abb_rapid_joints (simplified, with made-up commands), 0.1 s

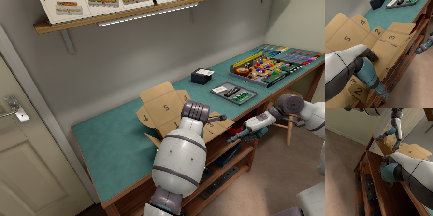R joints 16 32 -7 133 58 -67 -32, 472 -124 770, 13 22 -97, 49 84 26, 0, tips 38 102 108, 36 164 134, 7 36 99. L joints 59 42 -42 128 41 -89 31, 579 114 833, -13 7 -99, -89 44 15, 119, tips 21 14 152, 30 -130 153, 6 -134 154. Torso joints 423. Base. Camera 159 499 1431, 72 -42 -56, -57 -82 -11
T_ROB_R: MoveAbsJ [16.5,31.7,-6.7,133.3,58.3,-67.4,-32.2], v10, fine, tool0;
T_ROB_R: g_MoveTo 0.0;
T_ROB_R: Set_thumb [37.9,101.9,107.7];
T_ROB_R: Set_index [36.0,164.2,133.6];
T_ROB_R: Set_middle [7.2,36.2,98.8];
T_ROB_L: MoveAbsJ [58.7,42.2,-41.8,128.0,40.8,-88.5,31.1], v10, fine, tool0;
T_ROB_L: g_MoveTo 119.0;
T_ROB_L: Set_thumb [21.3,13.9,151.8];
T_ROB_L: Set_index [30.4,-130.0,153.5];
T_ROB_L: Set_middle [5.5,-133.6,154.1];
Set_torso [423.2];
Set_base [0.0,0.0,0.0];

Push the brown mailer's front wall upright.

T_ROB_R: MoveAbsJ [15.4,24.8,-11.0,134.2,49.1,-64.3,-29.3], v300, fine, tool0;
T_ROB_R: Set_thumb [37.9,101.8,107.6];
T_ROB_R: Set_index [36.4,169.5,128.2];
T_ROB_R: Set_middle [7.2,38.2,93.8];
T_ROB_L: MoveAbsJ [59.0,42.0,-42.2,126.7,42.2,-89.7,30.6], v60, fine, tool0;
T_ROB_L: Set_thumb [21.2,13.3,152.4];
T_ROB_L: Set_index [30.3,-129.2,153.6];
T_ROB_L: Set_middle [6.5,-125.6,156.1];
Set_base [0.1,0.0,0.0];
